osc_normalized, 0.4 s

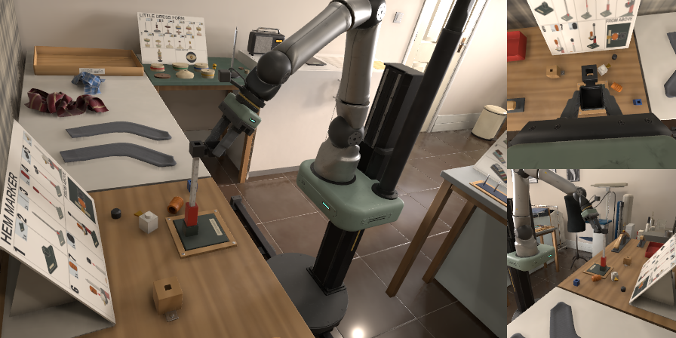R 557 113 1072, 54 -1 -84, -1 -100 1, 41. Camera 860 795 1471, -45 -73 -51, -89 44 16

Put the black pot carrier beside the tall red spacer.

[0.000, 0.002, -0.131, 0.000, 0.000, 0.000, 0.44]
